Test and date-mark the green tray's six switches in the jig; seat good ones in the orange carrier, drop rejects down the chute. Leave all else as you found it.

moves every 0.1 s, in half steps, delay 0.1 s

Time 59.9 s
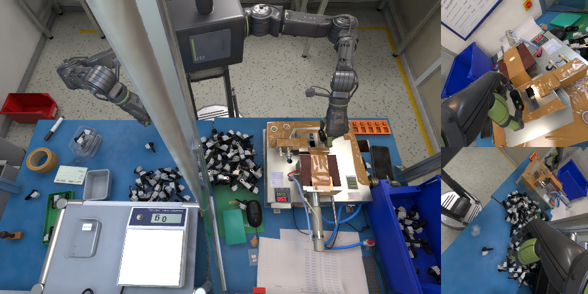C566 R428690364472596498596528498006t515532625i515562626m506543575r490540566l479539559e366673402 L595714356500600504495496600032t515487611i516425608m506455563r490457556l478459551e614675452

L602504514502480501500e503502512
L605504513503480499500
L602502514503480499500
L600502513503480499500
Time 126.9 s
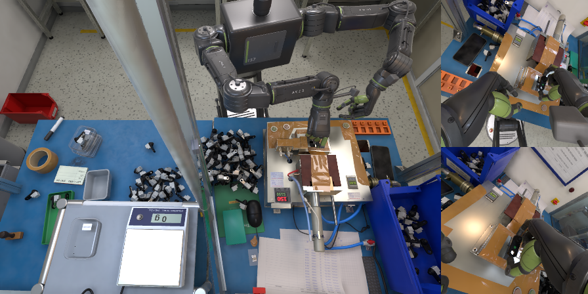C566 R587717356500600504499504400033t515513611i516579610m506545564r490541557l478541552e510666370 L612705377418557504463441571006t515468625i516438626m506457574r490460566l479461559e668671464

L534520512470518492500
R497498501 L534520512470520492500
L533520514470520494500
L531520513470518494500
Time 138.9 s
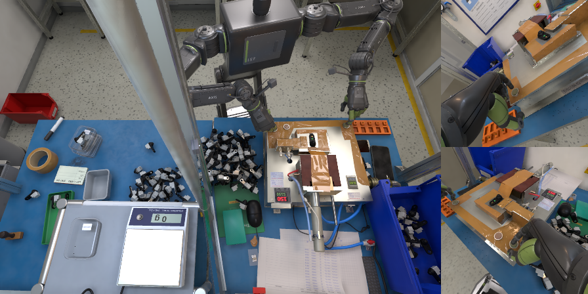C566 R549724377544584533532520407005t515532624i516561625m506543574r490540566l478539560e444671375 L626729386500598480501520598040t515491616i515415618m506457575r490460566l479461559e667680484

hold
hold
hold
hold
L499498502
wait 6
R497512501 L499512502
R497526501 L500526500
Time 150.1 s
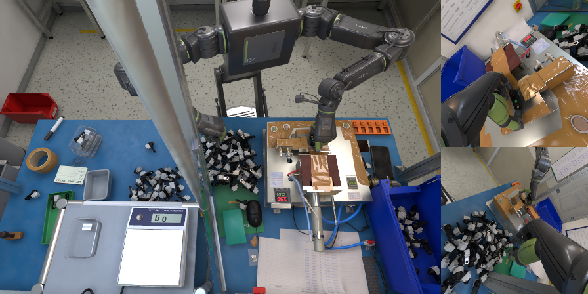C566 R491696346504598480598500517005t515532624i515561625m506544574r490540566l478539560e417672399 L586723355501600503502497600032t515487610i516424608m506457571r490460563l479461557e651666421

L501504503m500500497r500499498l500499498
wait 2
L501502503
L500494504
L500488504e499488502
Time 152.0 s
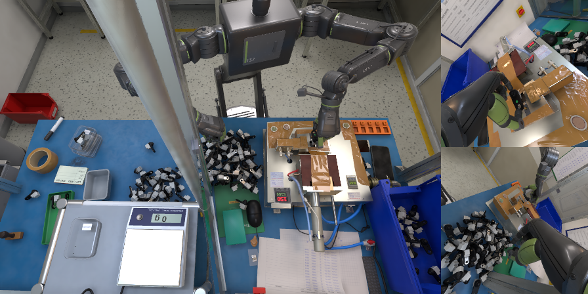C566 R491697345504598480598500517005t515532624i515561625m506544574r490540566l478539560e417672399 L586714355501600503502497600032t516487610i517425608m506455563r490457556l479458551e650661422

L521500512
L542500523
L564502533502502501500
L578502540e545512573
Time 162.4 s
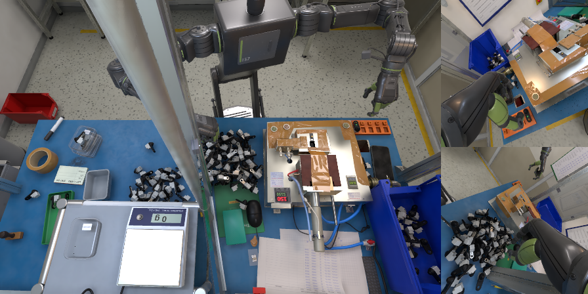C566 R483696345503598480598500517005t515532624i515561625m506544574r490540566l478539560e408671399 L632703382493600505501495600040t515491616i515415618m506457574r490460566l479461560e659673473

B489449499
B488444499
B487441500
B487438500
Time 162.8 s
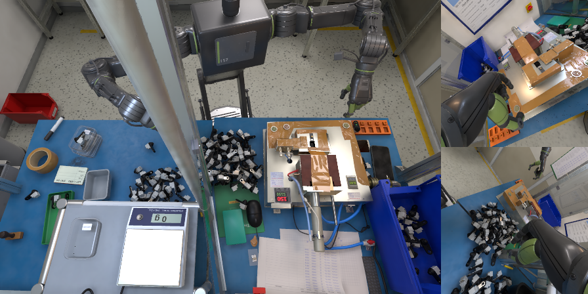C566 R460696345504598480599500517005t515532624i515561625m506544574r490540566l478539560e385671399 L609702381493600505502495600040t515491616i515415618m506457574r490460566l479461560e637673472

B487438500
B487440499
B487442500
B488446500
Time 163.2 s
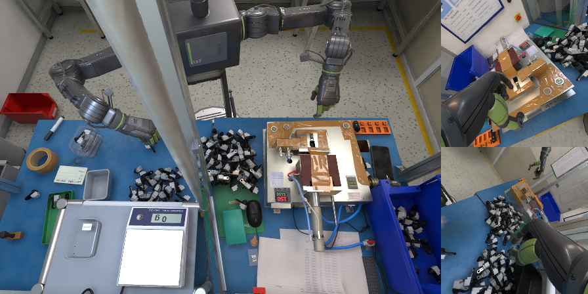C566 R432697344504598480599500517005t515532624i515561625m506544574r490540566l478539560e358671398 L581702380493600505502495600040t515491616i515415618m506457574r490460566l479461560e609673472

B489450500
B491456499
B492463500
B494472500
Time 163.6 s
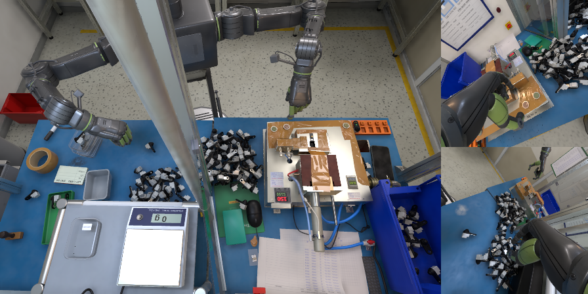C566 R409697344504598480599499517005t515532624i515561625m506544574r490540566l478539560e335671397 L558702380493600505502495600040t515491616i515415618m506457574r490460566l479461560e586673471

B496480500
B498489500
B500494500
B505490500
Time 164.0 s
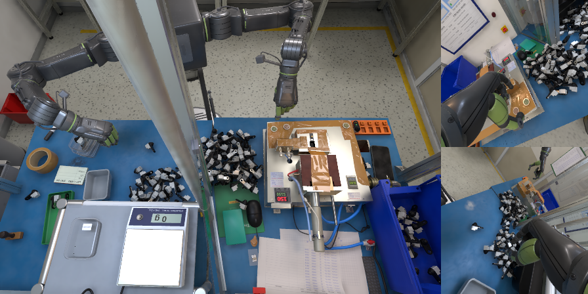C566 R399697343504598480599499517005t515532624i515561625m506544574r490540566l478539560e325671397 L548702380493600505502495600040t515491616i515415618m506457574r490460566l479461560e577674471

B511477500
B518464500
B522454499
R483506489501500498500 B525448499
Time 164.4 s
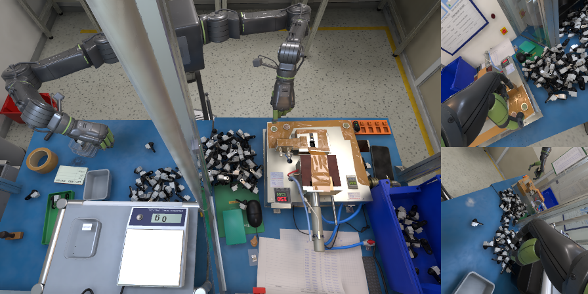C566 R394696338503598479598501517005t515532624i515561625m506544574r490540566l478539560e318671391 L543703375492600505501495600040t515491616i515415618m506457574r490460566l479461560e569673464

B526446500
B526447500
B524453500
B520459500
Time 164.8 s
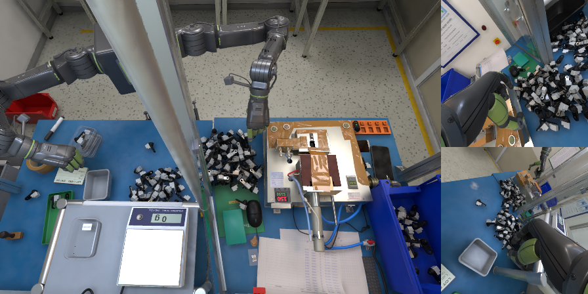C566 R371697320504598480599499517005t515532624i515561625m506544574r490540566l478539560e298671375 L520702356494600505502495600040t515491616i515415618m506457574r490460566l479461560e549673448

B515470500
B509482500
hold
hold
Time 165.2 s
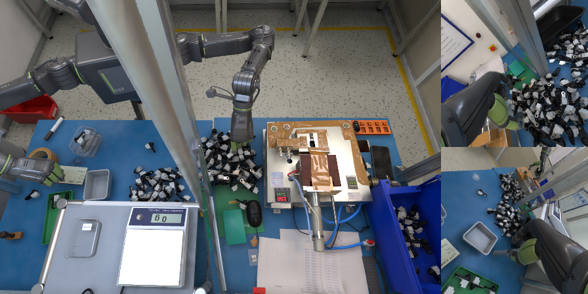C566 R358697310504598480599499517005t515532624i515561625m506544574r490540566l478539560e285671365 L508702346494600506502495600040t515491616i515415618m506457574r490460566l479461560e537674438

hold
hold
hold
hold
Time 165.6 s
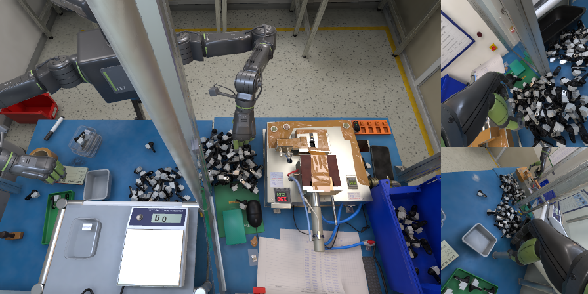C566 R361696312504598479598500517005t515532624i515561625m506544574r490540566l478539560e286671365 L510702348493600505502495600040t515491616i515415618m506457574r490460566l479461560e537673438

hold
L500498504
hold
hold
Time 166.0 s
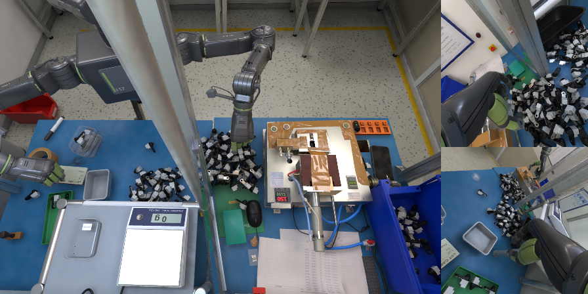C566 R359697310504598480599500517005t515532624i515561625m506544574r490540566l478539560e286671365 L509702347493600505502495600040t515491616i515415618m506457574r490460566l479461560e537673438

R492510485
R480526464
R473540447
R466546437
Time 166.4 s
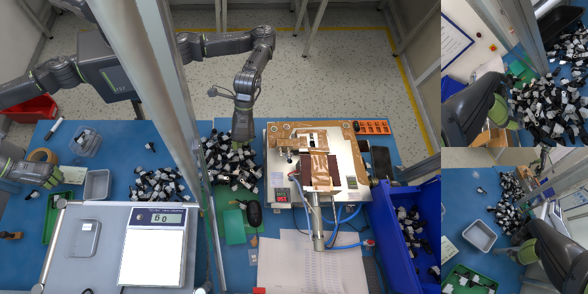C566 R357700305504598480599500517005t515532624i515561625m506544574r490540566l478539560e287672363 L509702347493600505502495600040t515491616i515415618m506457574r490460566l479461560e537673438

R463550431
R462554428
R463554426
R464554427
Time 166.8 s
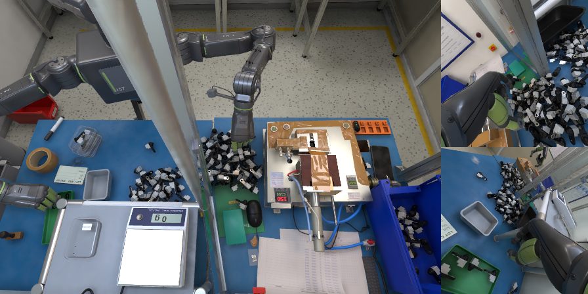C566 R349712290504598480599499517005t515532624i515561625m506544574r490540566l478539560e292676357 L509702347493600505502495600040t515491616i515415618m506457574r490460566l479461560e537673438

R469554431
R473554436e542512458
R482548447e542508460
R490540457
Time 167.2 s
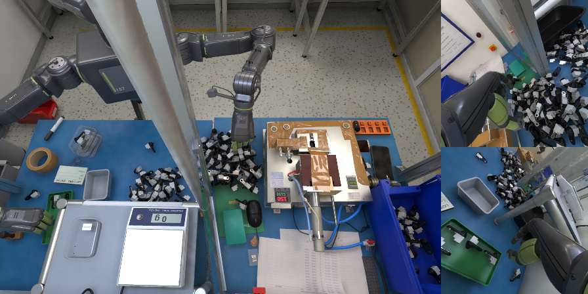C566 R342725275504598480599499517005t515532624i515561625m506544574r490540566l478539560e300679348 L509702347493600505502495600040t515491616i515415618m506457574r490460566l479461560e537673438

R494530471
R499520484
R501510494
hold
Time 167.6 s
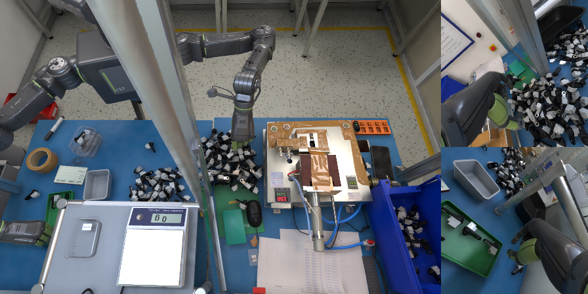C566 R341731269504598480599500517005t515532624i515561625m506544574r490540566l478539560e305681344 L509702347493600505502495600040t515491616i515415618m506457574r490460566l479461560e537674438

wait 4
R499496502
hold
R499496502
hold
hold
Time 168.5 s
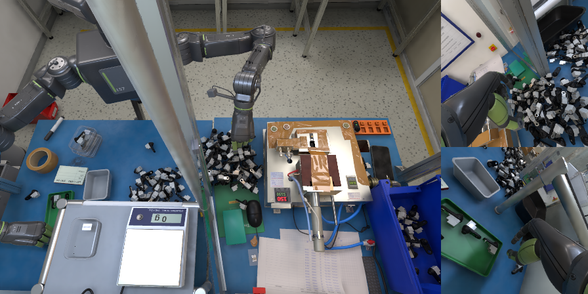C566 R341731268504598479599500517005t515532624i515561625m506544574r490540566l478539560e305681344 L509702347493600505502495600040t515491616i515415618m506457574r490460566l479461560e537674438

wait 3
R498514517
R495532533
R491548540
R492552539502500501500
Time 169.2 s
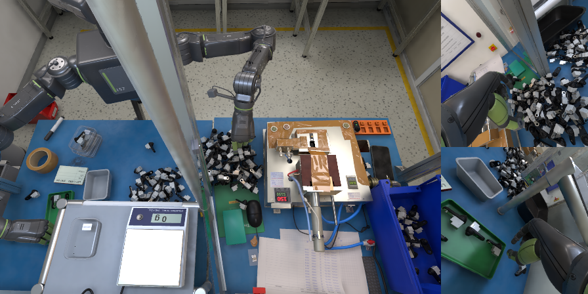C566 R341735271503598479599500517005t515532624i515561625m506544574r490540566l478539560e302682347 L509702347493600505502495600040t515491616i515415618m506457574r490460566l479461560e537674438

R494550526
R499542511
R501532503
R501522503
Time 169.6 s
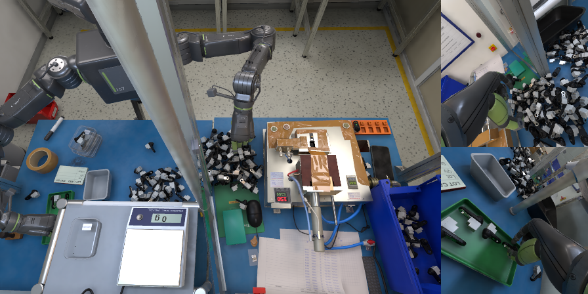C566 R340746277503598480599500517005t515532624i515561625m506544574r490540566l478539560e298687350 L509702347493600505502495600040t515491616i515415618m506457574r490460566l479461560e537674438

R499510502
hold
hold
hold
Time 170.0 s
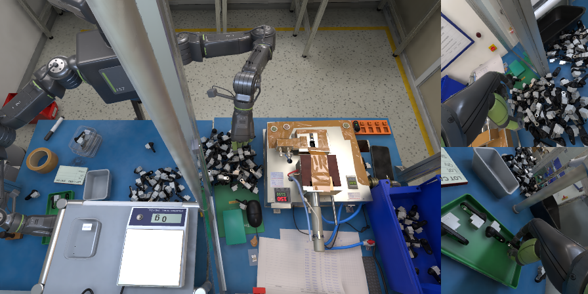C566 R340749277503598480599500517005t515532624i516561625m506544574r490540566l478539560e299688350 L509702347493600505502495600040t515491616i515415618m506457574r490460566l479461560e537674438

Rt500505500i500497501
hold
Rt500505500i501496500
Rt500505500i501493500
Rt500505500i501493500
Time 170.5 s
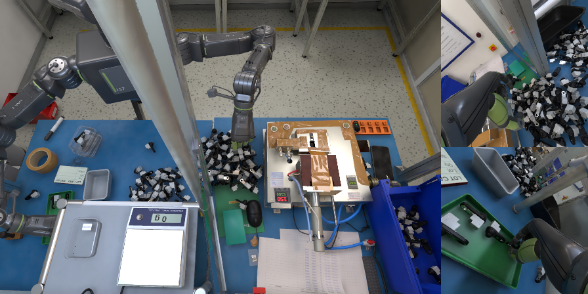C566 R340749277503598480599500517000t515536624i516558626m506544574r490540566l478539560e299688350 L509702347493600505502495600040t515491616i515415618m506457574r490460566l479461560e537674438

Rt500501500i500497499
Rt501505498i501494497m500500498r500500499l501500499
Rt501508497i501493497m500500497r500500497l501500497
Rt501510497i501492497m500500497
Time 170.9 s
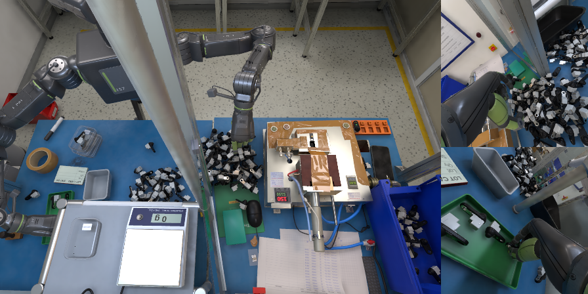C566 R340749277503598480599500517000t515538625i516556626m506544573r490540566l479539559e299688350 L509702347493600505502495600040t515491616i515415618m506457574r490460566l479461560e537674438

Rm500500497r500500497
R499496502i502491497m500500497r500500497l500500498
R499486502m500500497l500500498
R501474503m500500497r500500497l500500498
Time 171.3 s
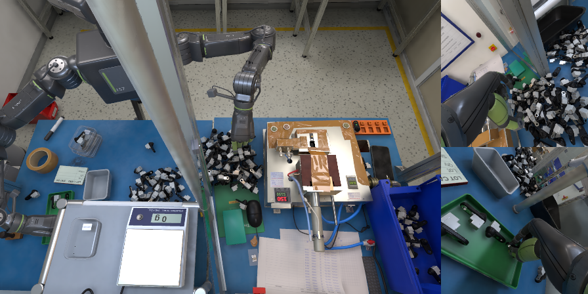C566 R340749277503598480599500517000t515539624i516556626m506544570r490540562l479539557e299688350 L509702347493600505502495600040t515491616i515415618m506457574r490460566l479461560e537674438

R500462504i501491497m500500497r500500497l501501498e495480502
R498456508
R497454510m500500497r500501498l500501498
R498456508
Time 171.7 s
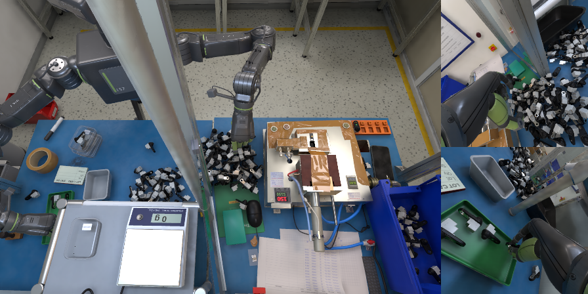C566 R340742277503598480599500517000t515539624i516556626m506544567r490540559l479540554e297685351 L509702347493600505502495600040t515491616i515415618m506457574r490460566l479461560e537674438

R499464506
R499474506m500501499r499501499l500501499
R500486504
hold
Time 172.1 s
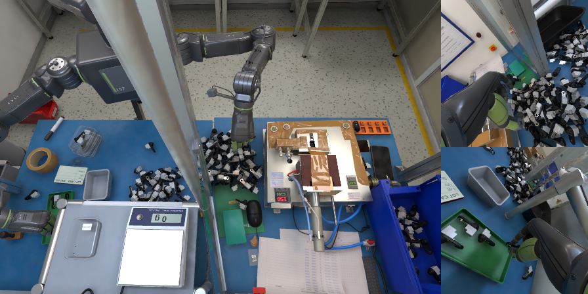C566 R340735279503598480599500517000t515539624i516556626m506544564r490541558l478541552e296682352 L509702347493600505502495600040t515491616i515415618m506457574r490460566l479461560e537674438

hold
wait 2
R497480514494496504500
R496458527490490506500
R500438540488486505500
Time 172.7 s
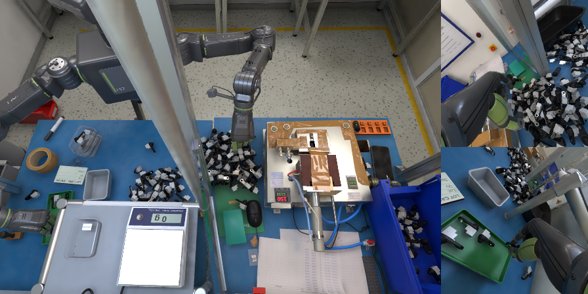C566 R340733279502598479598502518000t515539624i516556626m506545564r490542557l478542552e295682353 L509702347493600505502495600040t515491616i515415618m506457574r490460566l479461560e537674438

R510430552487482505500
R524432561489482499500e472480535
R539438566495484493500e476484531
R552450567500488487500e483488525
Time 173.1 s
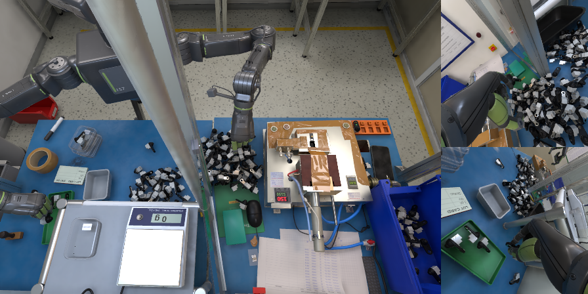C566 R342719289503595470595506530000t515539624i516556626m506545564r490542557l478542552e288677361 L509702347493600505502495600040t515491616i515415618m506457574r490460566l479461560e537673438

R560462565503490484500
R566468565505492480500
R570472563507492477500
R570474561510496476500
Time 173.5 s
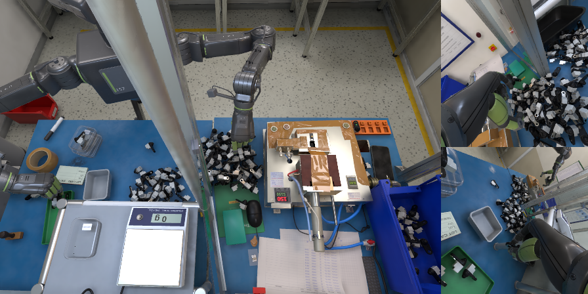C566 R355710303516595471593496537000t515539624i516556626m506545564r490542557l478542552e285676365 L509702347493600505502495600040t515491616i515415618m506457574r490460566l479461560e537674438

R570472556511500477500
R572468548513504477500
R574464540516510477500
R564466524515516478500
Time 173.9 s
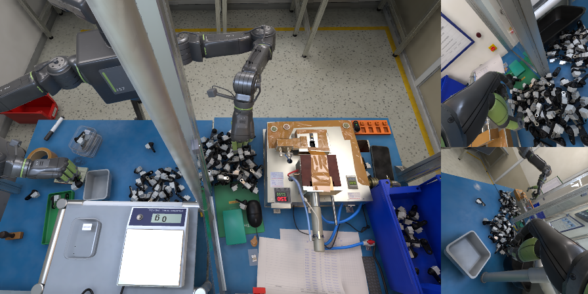C566 R374703316534592480590474535000t515539624i516556626m506545564r490542557l478542552e285677366 L509702347493600505502495600040t515491616i515415618m506457574r490460566l479461560e537674438

R548470510515518483500
R535476501512518488500
R522480495511516492500e504488495
R513486495507512495500e501490498
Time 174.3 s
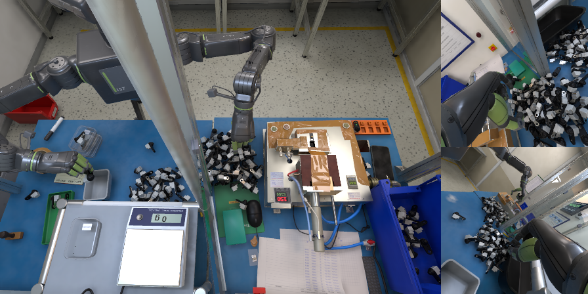C566 R385697318542590484590462519000t515539624i516556626m506545564r490542557l478542552e286676364 L509702347493600505502495600040t515491616i515415618m506457574r490460566l479461560e537674438

R509490495504510495500
hold
R500496500
hold
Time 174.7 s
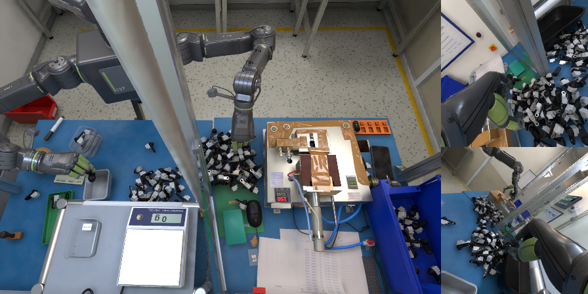C566 R387696317543589485590459513000t515539624i516556626m506545564r490542557l478542552e286676364 L509702347493600505502495600040t515491616i515415618m506457574r490460566l479461560e537673438

hold
hold
B496507500
B489520500
B482533500
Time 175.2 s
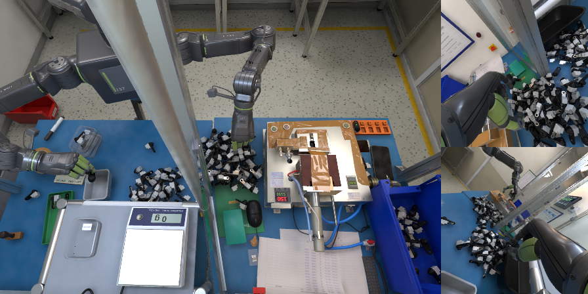C566 R387696317543589485590458513000t515539624i516556626m506545564r490542557l478542552e289676366 L509702347494600506502494600040t515491616i515415618m506457574r490460566l479461560e540673441

Rt502508497r500501500 B477543500
B473548500
B472549500
B475544500
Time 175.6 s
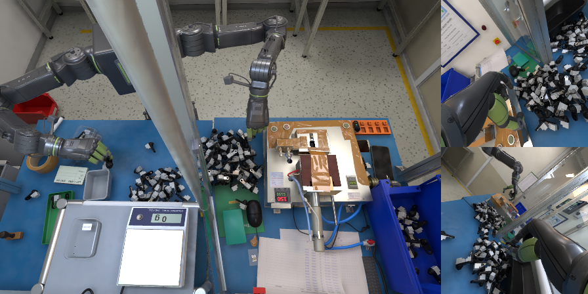C566 R402696331543589485590459513000t515539624i516556626m506545564r490542557l478542552e301675377 L525702361493600505502495600040t515491616i515415618m506457574r490460566l479461560e552674453

B481536500
B487525500
B494512500
B499506500
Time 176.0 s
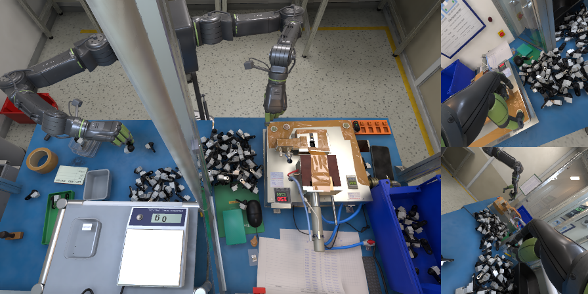C566 R417695344543589484590459513000t516539624i516556626m506545564r490542557l478542552e315676390 L539702374493600505502495600040t515491616i515415618m506457574r490460566l479461560e566673464

B501510500
B501521500
B502532500
B502542500
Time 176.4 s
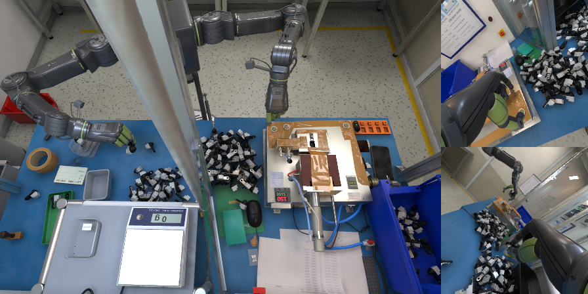C566 R418696343544589485590458512000t516539624i516556626m506545564r490542557l478542552e320676391 L541702374494600506502495600040t515491616i515415618m506457574r490460566l479461560e571673465

B502549500
B502554500
B503556500
B503557500
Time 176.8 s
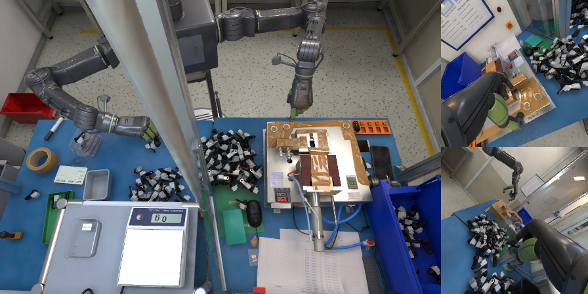C566 R442696348543589485590459513000t516539624i516556626m506545564r490542557l478542552e341675395 L564703379493600505502495600040t515491616i515415618m506457574r490460566l479461560e592674470

B503557500
B502554500
B502551500
B502545500
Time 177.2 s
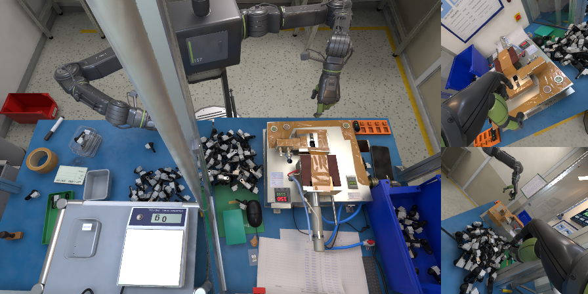C566 R466696353543589485590459513000t516539624i516556626m506545564r490542557l478542552e365676400 L588703383493600505502495600040t515491616i515415618m506457574r490460566l479461560e616673474

B502538500
B502529500
B501519500
B501509500
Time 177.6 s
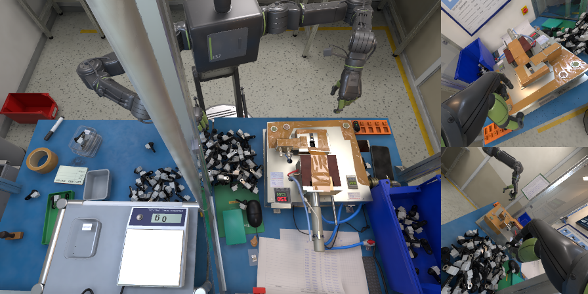C566 R483696356543589485590459513000t516539624i516556626m506545564r490542557l478542552e382676403 L605703386493600505502495600040t515491616i515415618m506457574r490460566l479461560e633673477

hold
hold
hold
hold
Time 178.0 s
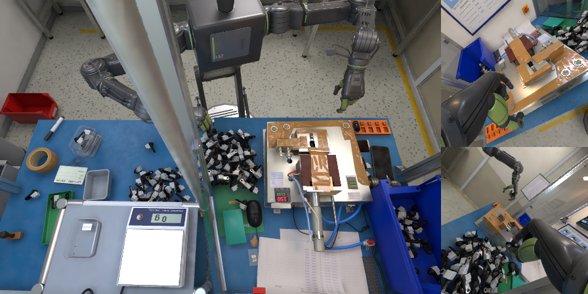C566 R484696356543589485590459513000t516539624i516556626m506545564r490542557l478542552e384676403 L606702386493600505502495600040t515491616i515415618m506457574r490460566l479461560e635673477

hold
hold
hold
hold
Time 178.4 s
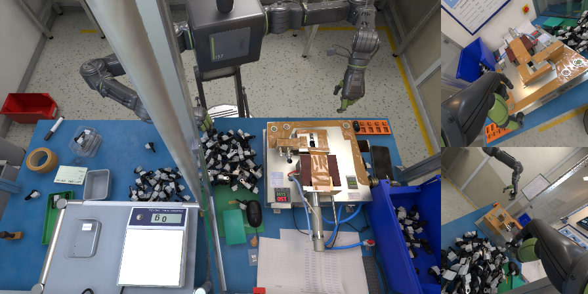C566 R485696356543589485590459513000t516539624i516556626m506545564r490542557l478542552e384676403 L607703386493600505502495600040t515491616i515415618m506457574r490460566l479461560e635673477

R519490507502504496500 L484490497499498506500
R544480515506510492500 L469482491497496514500
R564474520507514490500 L456476485494494522500
R576472522508514488500 L446472483493494528500
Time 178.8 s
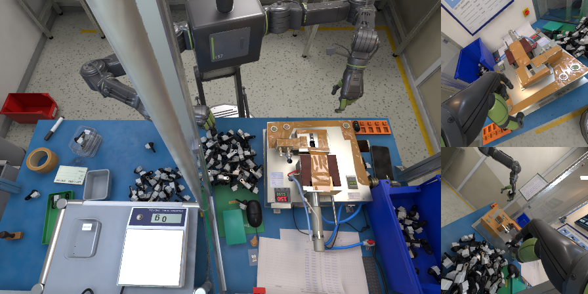C566 R489694357545588485589456509000t516539624i516556626m506545564r490542557l478542552e385675401 L604701385488599504501496600040t515491616i515415618m506457574r490460566l479461560e635673476

R585472526509514486500e533474465 L441468480493494532500
R592474527508512484500e539468461 L437468478493492532500
R593478528506510483500e550464457 L436468480491492531500
R593482528503508484500e558450459 L436468480491494531500
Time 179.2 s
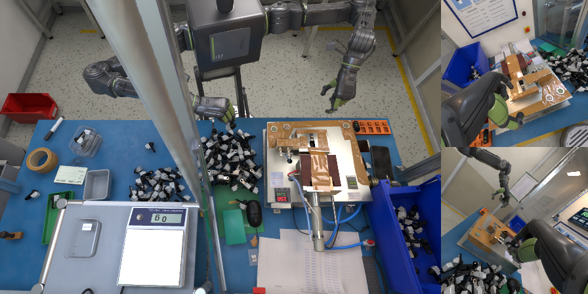C566 R508688362551585485585448497000t516539624i516556626m506545564r490542557l478542552e392670393 L590694380466594499495500600040t515491616i515415618m506457574r490460566l479461560e635672473

R583488525503504486500 L444472482493494528500
R571492523502500487500e553470468 L453476486495494524500
R569496522500500487500e555512460 L459478489496494522500
R580500523498498486500e566560447 L459480489495496520500
